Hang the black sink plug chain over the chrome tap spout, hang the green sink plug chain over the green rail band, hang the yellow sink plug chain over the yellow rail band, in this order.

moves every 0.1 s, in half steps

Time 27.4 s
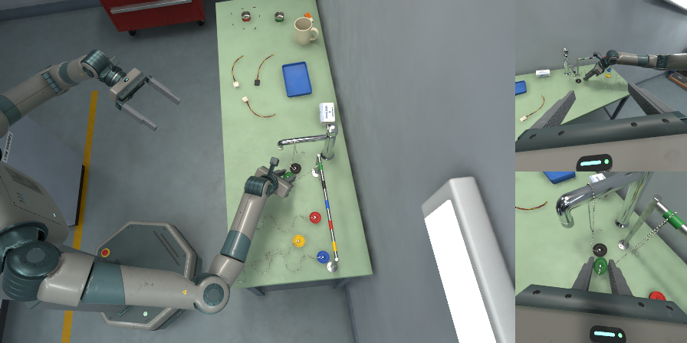C566 R500812378536580548579500439034e438752269 L403739407577543452462469413128e281752460

R570528472
R567524475
R553526482
R537524491
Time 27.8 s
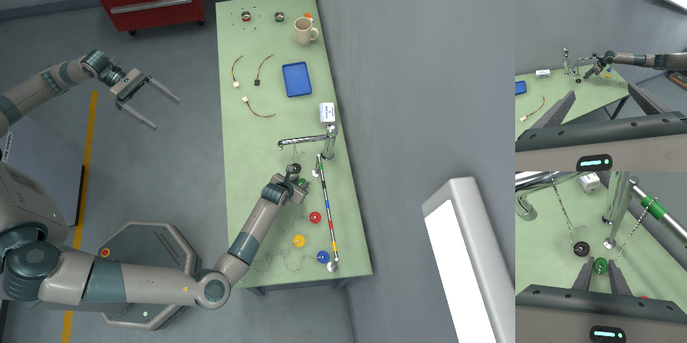C566 R512818374536580548579501439034e439752272 L403739407577543452462469413128e281752460

R517516496
R506506498
hold
hold
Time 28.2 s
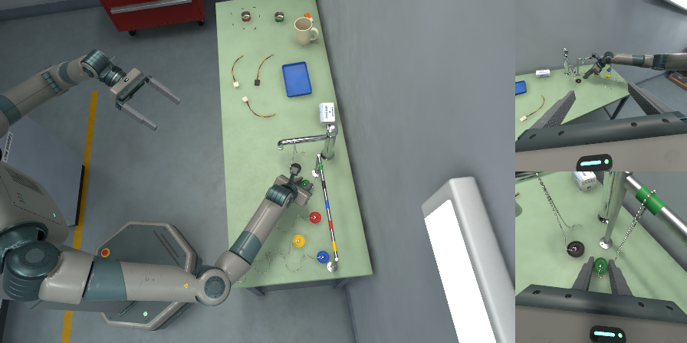C566 R514820374537580548579500439034e439752274 L403739407577543452462469413128e281752460

hold
hold
hold
hold
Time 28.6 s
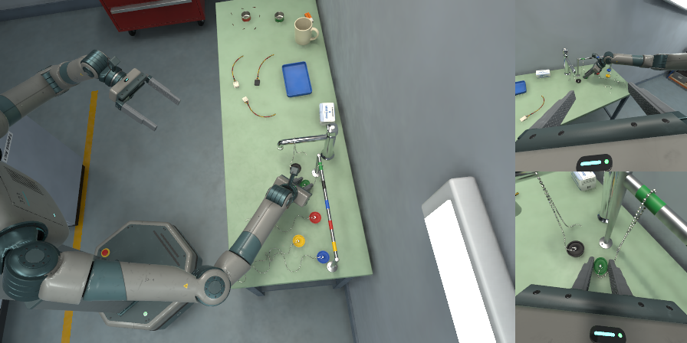C566 R514820374537580548579500439034e439752274 L403739407577543452462469413128e281752460

hold
R497498499500500500522
hold
hold
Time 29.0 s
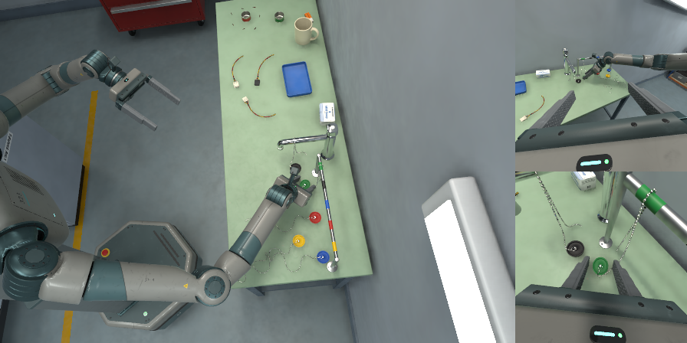C566 R514821374537580548579500439056e439752274 L403739407577543452462469413128e281752460

hold
hold
R494490494
R490478488
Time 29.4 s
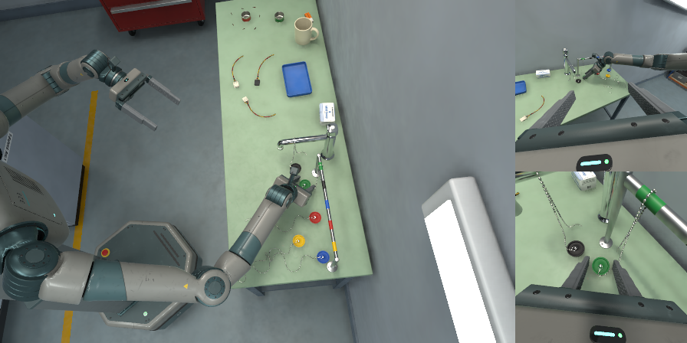C566 R514820373537580548579500439056e439752274 L403739407577543452462469413128e281752460

R481460474
R473444462500502500503
R469442441500510500500
R469450420498522501503
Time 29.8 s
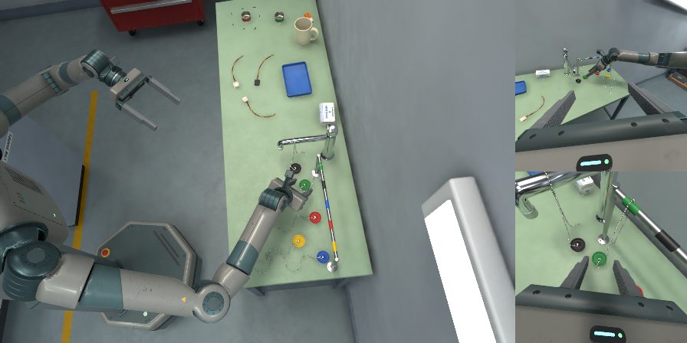C566 R510811366539580546577500436061e439749264 L403739406577543452462469413128e281752460

R472464401498532504500
R478472393498538504503
R480480389498542504500
R479484387499544503503
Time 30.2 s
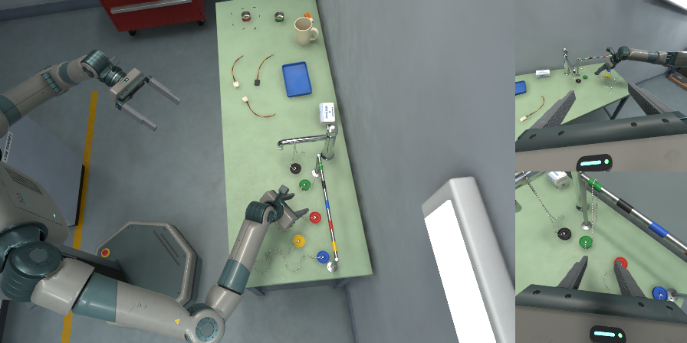C566 R506807347547581535560500420067e437747248 L403739406577543452462469413128e281752460

R478484385499544503500e484482432
R478484385498544504500
R481484393497540502500
R481486405497536502503
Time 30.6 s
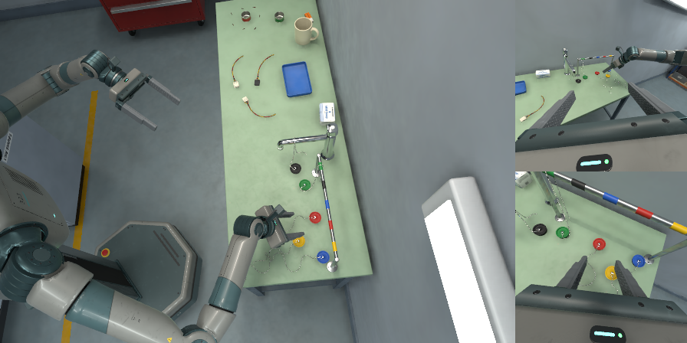C566 R503804327553582522537500407070e434744235 L403739406577543452462469413128e281752460

R484488424498530501500
R489492445498522501500
R493494467498514501500
hold
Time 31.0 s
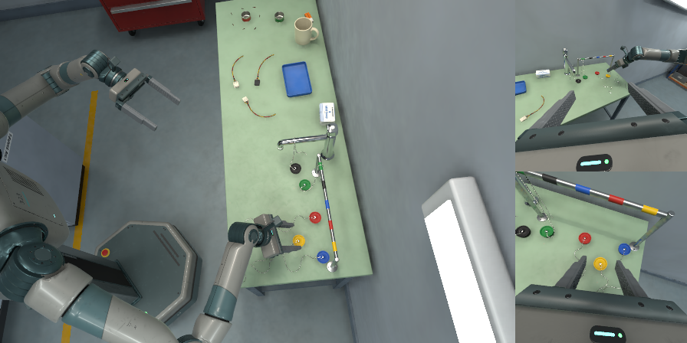C566 R501803318555582514525500403070e432741229 L403739406577543452462469413128e281752460

hold
hold
R497500499
R500510500
R506526501
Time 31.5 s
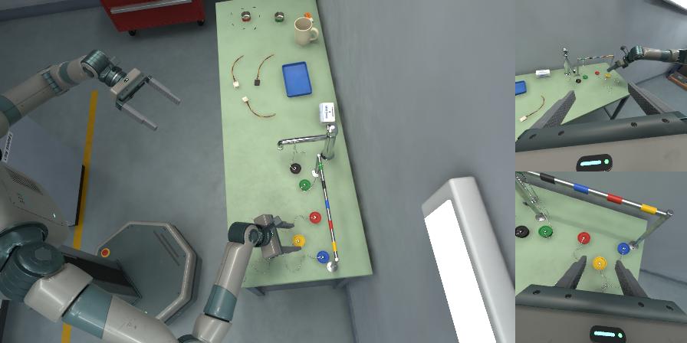C566 R501803317555583514524500403070e432742230 L403739406577543452462469413128e281752460

R511546502
R515560505
R517564504
R515556505
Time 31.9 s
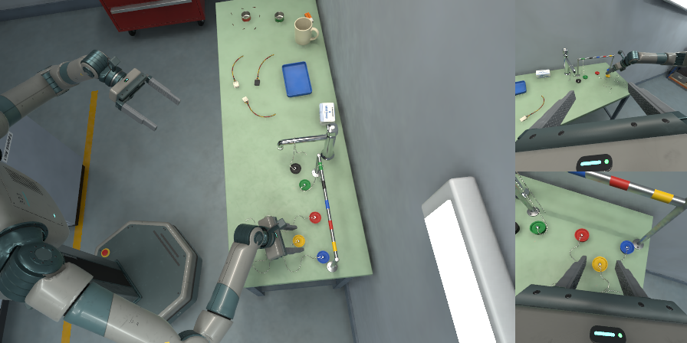C566 R504813318554583514525500403070e431746233 L403739406577543452462469413128e281752460

R511544502
R508532502
R503518501
R500506500
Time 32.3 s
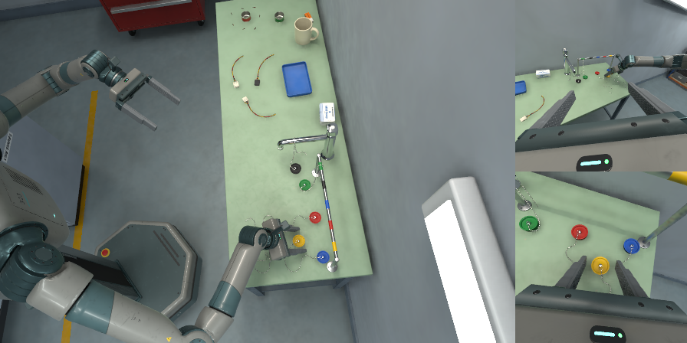C566 R506820318555583514525500403070e430750235 L403739406577543452462469413128e281752460

hold
hold
R497498499500500500462
hold
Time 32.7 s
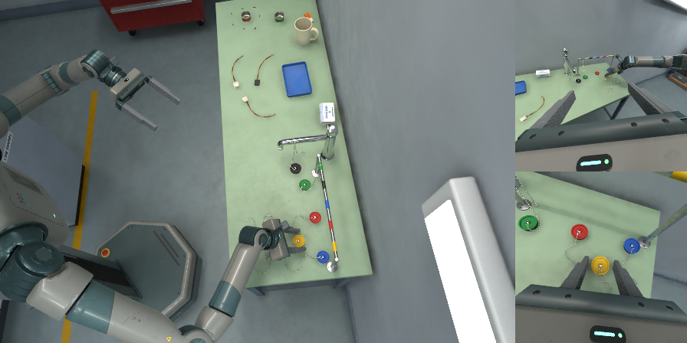C566 R506821318555583514525500403044e430750235 L403739406577543452462469413128e281752460

hold
hold
R498494501
R498482501
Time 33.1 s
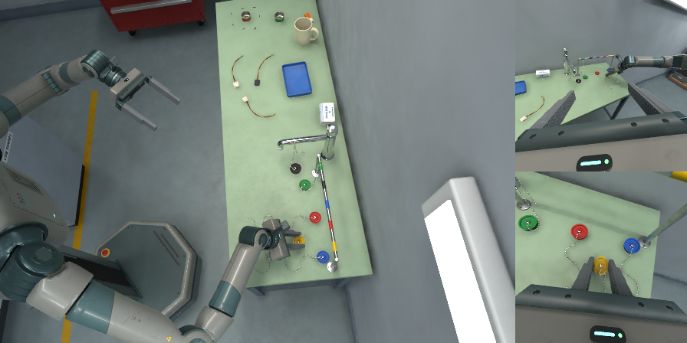C566 R506821319555583514525500403034e430750235 L403739406577543452462469413128e281752460

R498462501
R499432498
R499406498e520456487
R499384498
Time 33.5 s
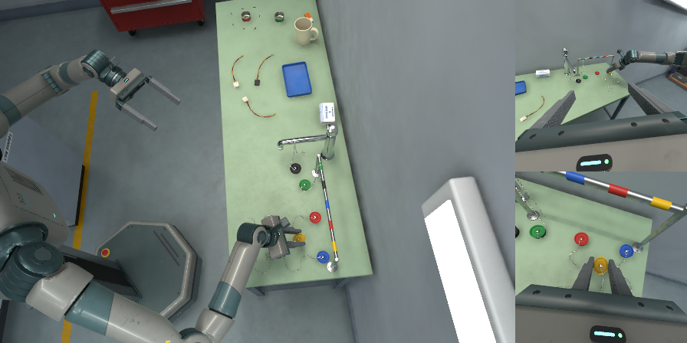C566 R506809318555582514525500403034e431746233 L403739406577543452462469413128e281752460

R497372499
R500366500500498500500
R503364498500496500500
R508364497502494499500
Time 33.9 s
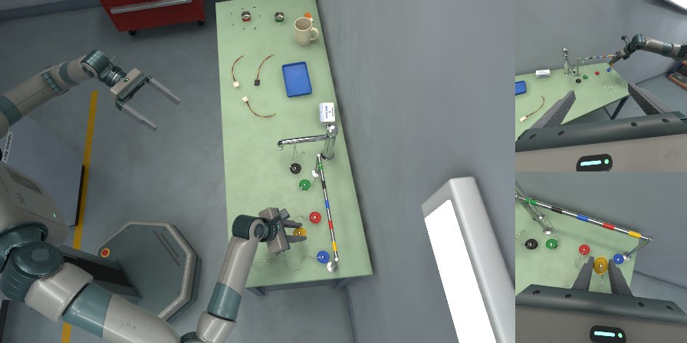C566 R507785318555582515526500403034e435736231 L403739406577543452462469413128e281752460

R513362494501490497500
R515362493501488497500
R517362494501488497500
R517364494502488496500
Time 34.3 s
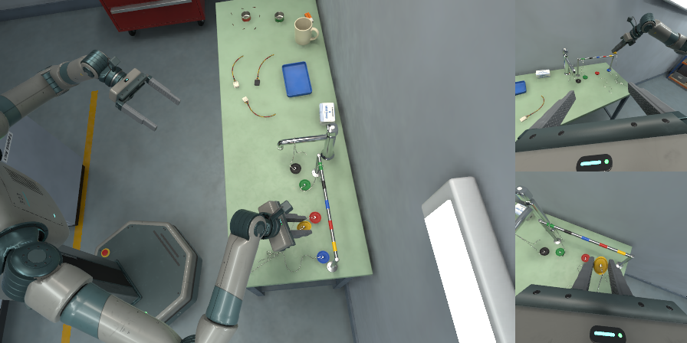C566 R510761317555581519533500405034e438726229 L403739406577543452462469413128e281752460

R517364494502488496500
R517364494502488496500
R519362492501488494500
R520364494501488494500
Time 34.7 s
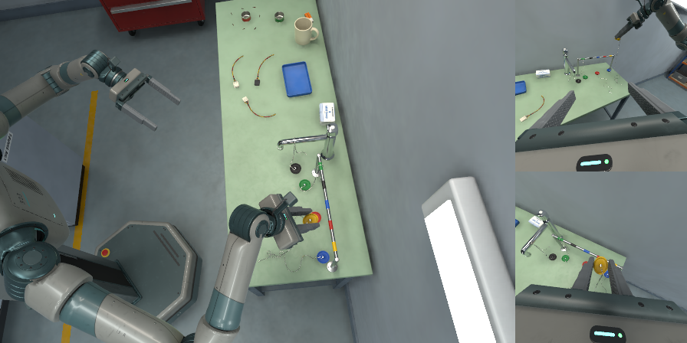C566 R514737316556580524540500408034e441718230 L403739406577543452462469413128e281752460

R523364495502488496500
R524366496501490497500
R527366497501490497500
R528366499501492497500
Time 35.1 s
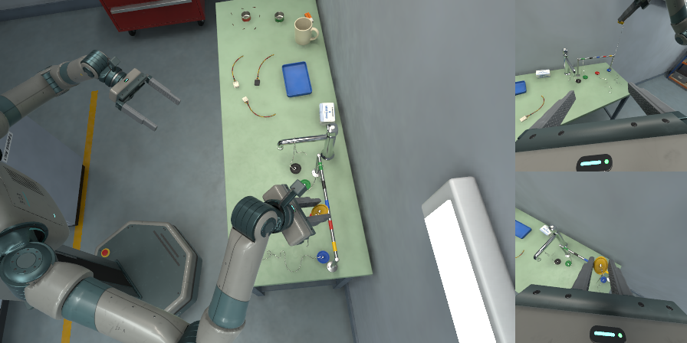C566 R519713315555579528546500411034e445711236 L403739406577543452462469413128e281752460

R532366498502492496500
R533366500502494496500
R538370499501494494500
R554382496500494496500
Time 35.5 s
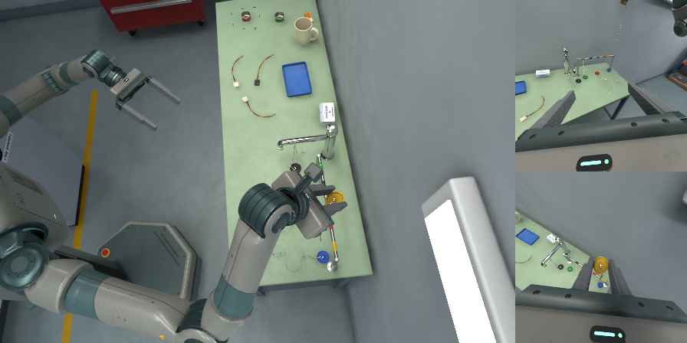C566 R526690315555577532550500413034e450700247 L403739406577543452462469413128e281752460

R574400490
R587430487501498497500
R590460485
R576484484
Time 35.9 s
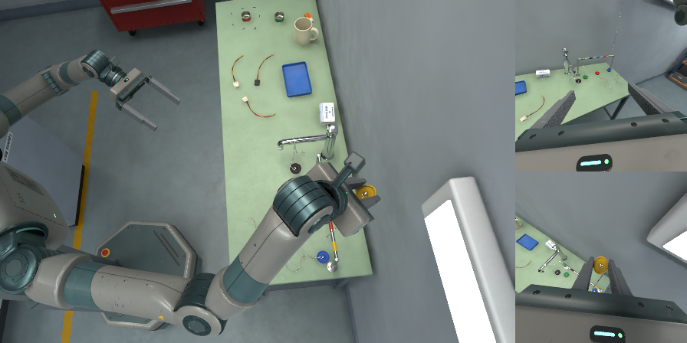C566 R542679313554577533552501415034e453687258 L403739407577543452462469413128e281752460

R555496489
R529500493
hold
R499498498
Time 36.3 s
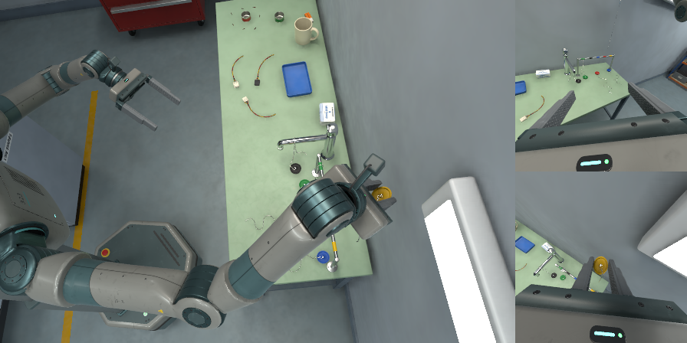C566 R547679312555577533552500414034e453683262 L403739406577543452462469413128e281752460

hold
hold
hold
hold
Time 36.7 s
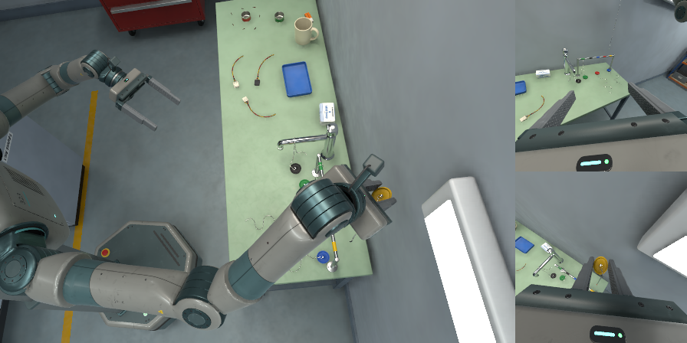C566 R547679312555577533551500414034e453684262 L403739406577543452462469413128e281752460

R496496500
hold
hold
hold
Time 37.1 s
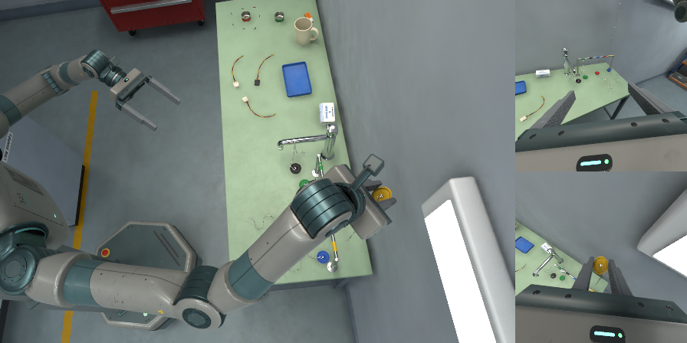C566 R547679312555577533551500414034e453684262 L403739406577543452462469413128e281752460

hold
hold
hold
hold
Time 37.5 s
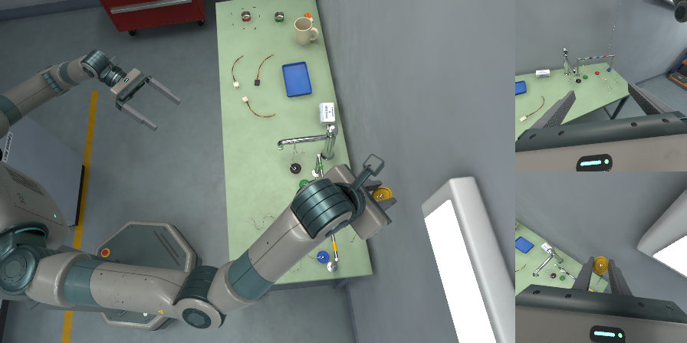C566 R547679312555577533551500414034e453684262 L403739406577543452462469413128e281752460

hold
hold
hold
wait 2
R494512502
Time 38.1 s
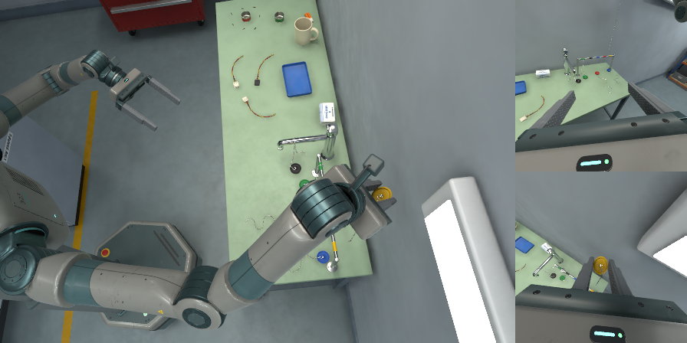C566 R547679312555577533551500414034e453684262 L403739406577543452462469413128e281752460

R493532500
R494562499500502500500
R495588496499504503500
R495610496499506503500
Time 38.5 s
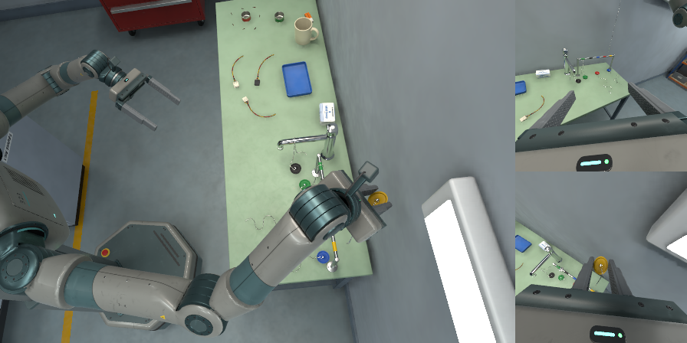C566 R547689312555577532550500414034e453691258 L403739406577543452462469413128e281752460

R493622497499506503500
R493630497499506503500
R492632498499506503500
R492632495499508503500
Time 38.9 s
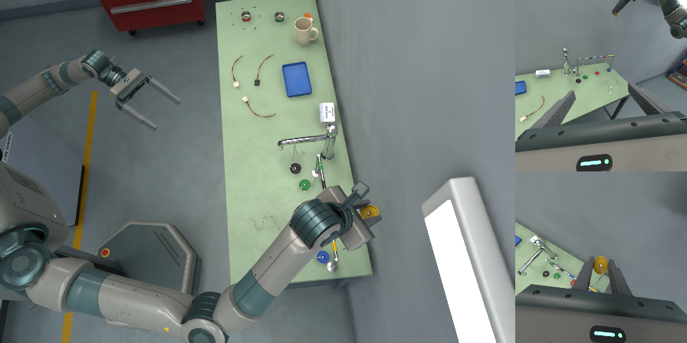C566 R547712311555578529546500411034e451704249 L403739406577543452462469413128e281752460

R491632497499506503500
R488632496499506503500
R482630498498506504500
R465624494
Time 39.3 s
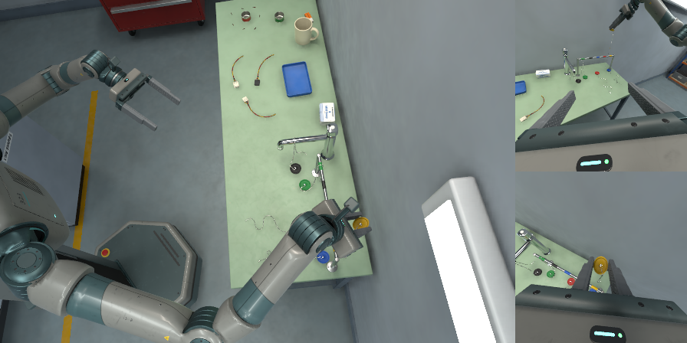C566 R545736310555579526542500409034e447715243 L403739406577543452462469413128e281752460

R445616495498504501500
R417600494498504501500
R397582495
R384566494
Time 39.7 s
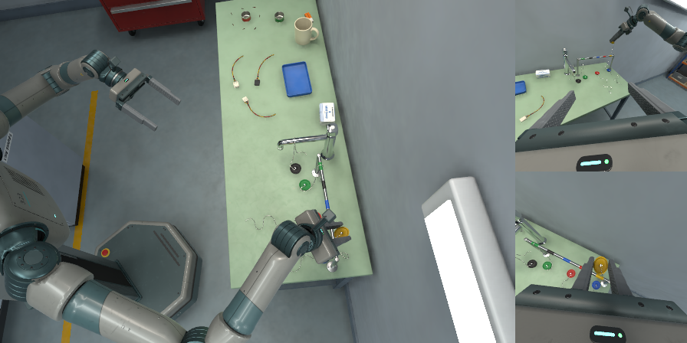C566 R533755309556580524540499408034e441721231 L403739406577543452462469413128e281752460

R378560496499500503500
R376558497
R378564496500498504500
R392576496
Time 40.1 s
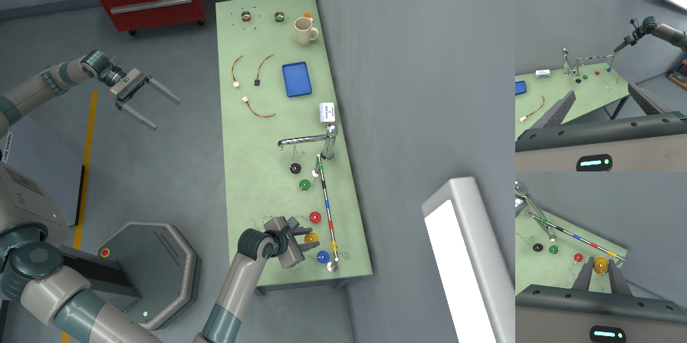C566 R512767309555580523540499408034e433720218 L403739406577543452462469413128e281752460

R408592498500500504500
R433610500
R457622504499500503500
R477628505
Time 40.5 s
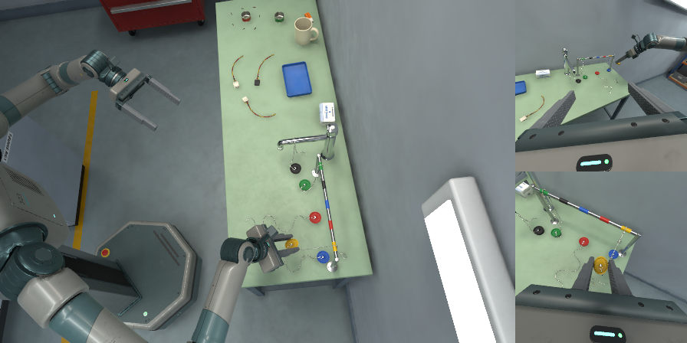C566 R499786308554581524540500408034e429723214 L403739406577543452462469413128e281752460

R490630507499500503500
R507620510
R521604517498500501500
R537576528
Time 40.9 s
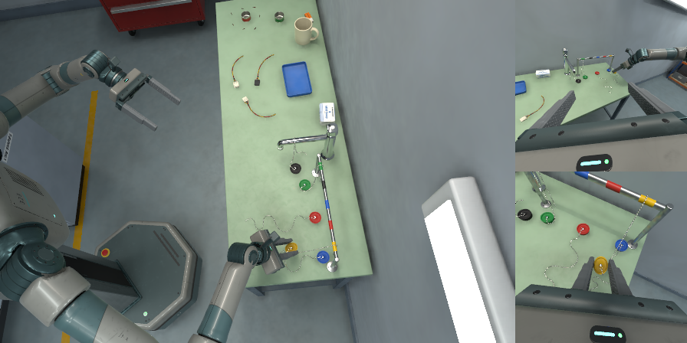C566 R500808310552582523540500408034e428736219 L403739406577543452462469413128e281752460

R551550538
R558532541
R556528538
R545528526
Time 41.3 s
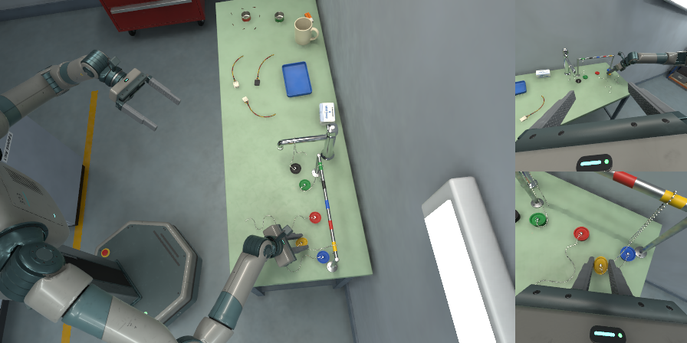C566 R510817317552582523540500408034e430745230 L403739406577543452462469413128e281752460

R533524514
R518514505
R506504501
hold
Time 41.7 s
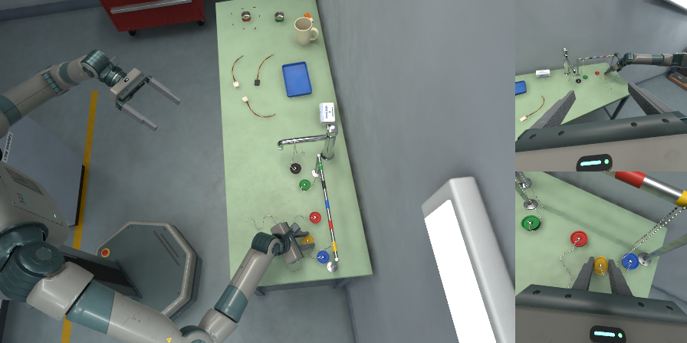C566 R514821319552582523540500408034e431748235 L403739406577543452462469413128e281752461

hold
hold
hold
R497496499500500500522
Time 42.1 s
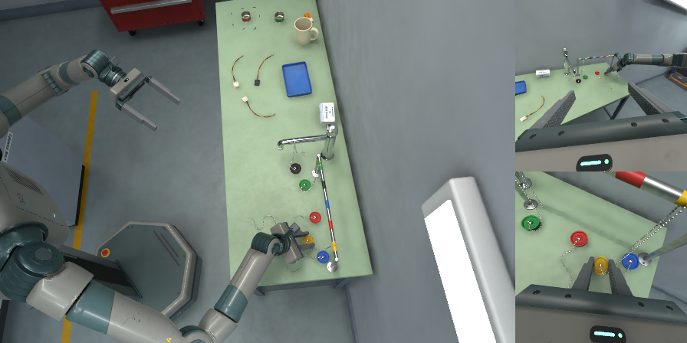C566 R514821319553582523540500408035e431748235 L403739406577543452462469413128e281752460

hold
hold
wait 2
R492490498
R484476494
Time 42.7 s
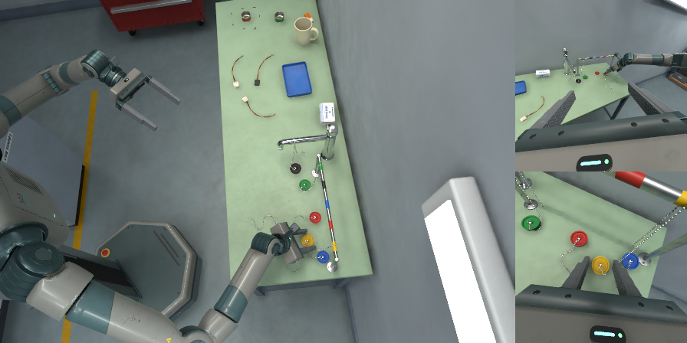C566 R514820319553582523540500408056e431748234 L403739406577543452462469413128e281752460

R471456488
R458436479500500500507
R445418471500504500500
R437408462500506500510
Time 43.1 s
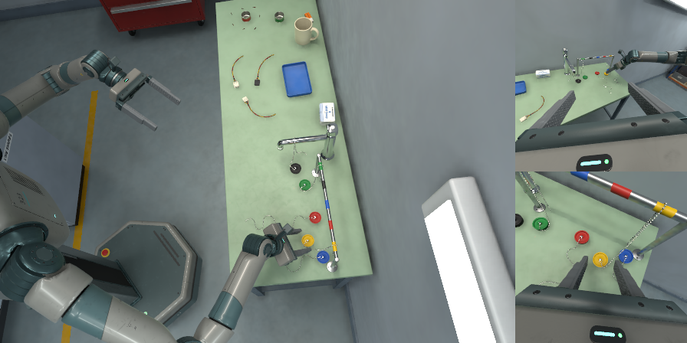C566 R508811316553582523539500408063e430742227 L403739406577543452462469413128e281752460

R431402456502510499500
R429400449502512499506e491418434
R430404450499512498500
R436412453499512498503
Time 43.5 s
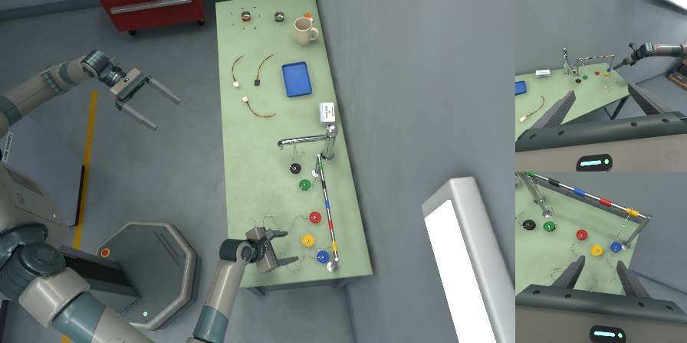C566 R496793307555581520533500406077e428728215 L403739406577543452462469413128e281752460

R447428463500510500500
R463446472
R475468483499504503500
R487484492
